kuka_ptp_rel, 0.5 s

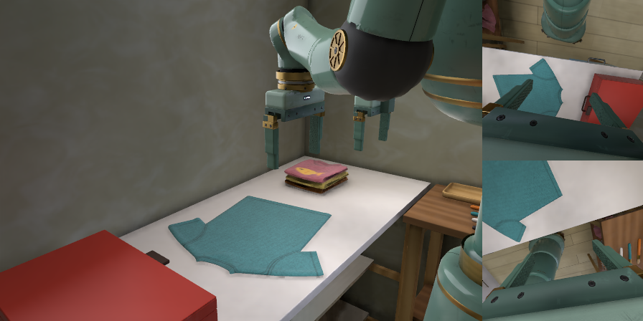R joints 27 40 -58 82 71 -83 59, 376 -289 1046, 0 0 -100, 0 -100 0, 110. L joints 12 -1 -35 89 48 -123 78, 343 55 1098, 0 0 -100, 0 100 0, 110. Torso joints 709. Base. Camera -84 582 1312, 70 -64 -32, -68 -73 -3

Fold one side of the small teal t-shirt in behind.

R: PTP_REL {A1 -0.04, A2 0.02, A3 -0.07, A4 0.38, A5 -0.13, A6 -0.22, A7 0.45}
L: PTP_REL {A1 -0.21, A2 0.21, A3 0.09, A4 0.39, A5 0.10, A6 -0.05, A7 -0.05}
SET_base({forward 67.9, left -79.8, turn_left 2.36})
